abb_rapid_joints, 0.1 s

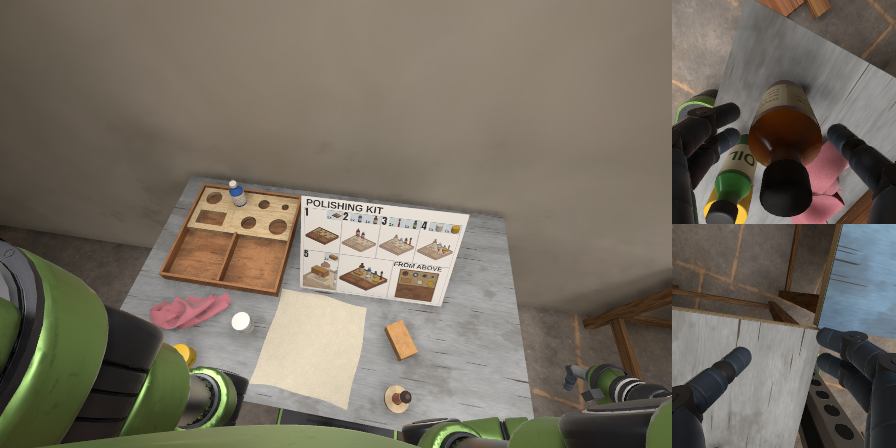R joints 74 -15 133 33 -110 102, 189 -482 162, -13 -13 -98, -95 -26 16, 53, tips 0 -36 146, 12 34 146, -12 34 146. L joints 87 -5 108 37 -86 116, 166 594 79, 0 0 -100, 94 34 0, 71, tips 0 45 146, 12 -43 146, -12 -44 147. Torso joints 696. Base. Camera 99 11 887, 52 8 -85, 16 -99 0
T_ROB_R: MoveAbsJ [74.2,-14.9,132.7,32.9,-109.6,101.7], vmax, fine, tool0;
T_ROB_R: g_MoveTo 53.2;
T_ROB_R: Set_thumb [0.0,-35.9,145.7];
T_ROB_R: Set_index [11.5,34.4,146.4];
T_ROB_R: Set_middle [-11.5,34.4,146.4];
T_ROB_L: MoveAbsJ [86.9,-4.5,107.7,36.5,-86.1,115.9], vmax, fine, tool0;
T_ROB_L: g_MoveTo 71.4;
T_ROB_L: Set_thumb [0.0,45.0,145.8];
T_ROB_L: Set_index [11.5,-43.3,146.4];
T_ROB_L: Set_middle [-11.5,-43.7,146.9];
Set_torso [696.2];
Set_base [0.0,0.0,0.0];

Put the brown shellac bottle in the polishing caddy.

T_ROB_R: g_MoveTo 53.4;
T_ROB_R: Set_thumb [0.0,-36.2,145.7];
T_ROB_R: Set_index [11.5,34.7,146.5];
T_ROB_R: Set_middle [-11.5,34.7,146.5];
T_ROB_L: g_MoveTo 49.8;
T_ROB_L: Set_thumb [0.0,33.3,145.8];
T_ROB_L: Set_index [11.5,-31.1,146.4];
T_ROB_L: Set_middle [-11.5,-31.8,146.9];
